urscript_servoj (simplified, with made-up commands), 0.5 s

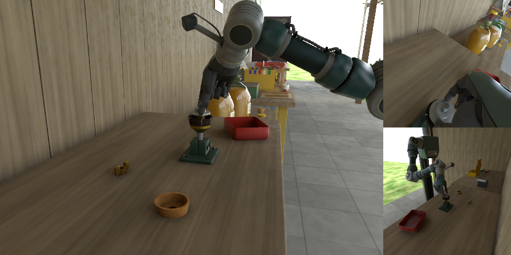R joints 24 24 -22 103 -4 -95 85, 591 -223 127, 27 14 -95, 49 -87 1, 22, tips 15 21 124, 15 72 125, 6 44 74, -10 40 66, -21 39 59. Torso joints 826. Camera 275 410 269, 46 -85 -26, -88 -48 1
servoj([0.4270, 0.4179, -0.3913, 1.7969, -0.0699, -1.6597, 1.4807])
rq_move(197)
set_thumb([0.015, 0.021, 0.124])
set_index([0.015, 0.072, 0.125])
set_middle([0.006, 0.044, 0.074])
set_ring([-0.010, 0.040, 0.066])
set_little([-0.021, 0.039, 0.059])
set_torso([0.826])

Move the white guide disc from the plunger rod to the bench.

servoj([0.4273, 0.4184, -0.3905, 1.7969, -0.0692, -1.6598, 1.4798])
rq_move(253)
set_thumb([0.015, 0.032, 0.124])
set_index([0.015, 0.063, 0.125])
set_ring([-0.010, 0.041, 0.066])
